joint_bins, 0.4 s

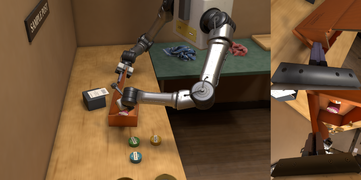R joints 14 34 -43 117 29 -43 -25, 458 -81 164, 58 61 -53, -81 39 -44, 6. L joints 44 38 -60 87 -85 63 -49, 520 137 146, -6 -68 -73, -97 -12 19, 0. Torso joints 470. Base. Camera 936 1308 985, -33 -79 -51, -92 39 -2

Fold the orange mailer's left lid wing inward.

98 113 131 129 52 151 115 0 119 131 126 127 127 123 120 1 128 128 128 128
